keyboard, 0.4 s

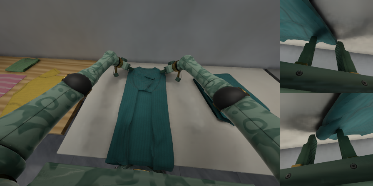R 185 459 581, -40 72 57, -86 -8 -50, 39. L -78 459 616, 49 71 50, -77 8 64, 37. Base. Camera 488, 0 78 62, 100 0 0

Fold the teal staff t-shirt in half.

R> f6 s1 x4 L> f5 s1
